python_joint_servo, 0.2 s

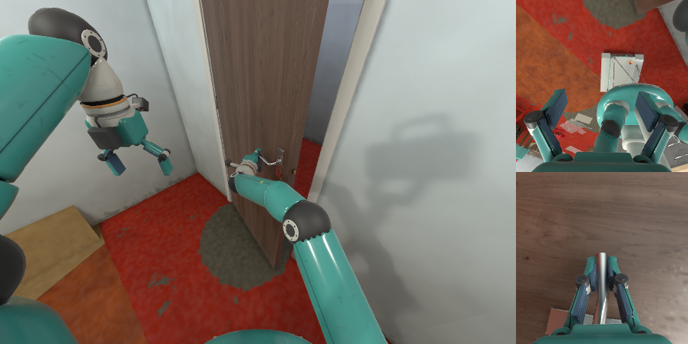R joints -28 64 64 -118 56 21, 777 -3 1016, 95 -29 -15, 16 3 99, 15. L joints -15 18 53 -21 114 7, 439 254 1199, 0 0 -100, 0 -100 0, 96. Torso joints 467. Camera 146 1 1452, 76 0 -65, 0 -100 0
right.servo_j([-0.493, 1.109, 1.115, -2.054, 0.970, 0.375])
right.gripper.move(0.015)
left.servo_j([-0.259, 0.306, 0.918, -0.370, 1.984, 0.120])
left.gripper.move(0.096)
torso.move(0.467)

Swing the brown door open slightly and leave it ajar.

right.servo_j([-0.508, 1.121, 1.112, -2.073, 1.001, 0.419])
right.gripper.move(0.000)
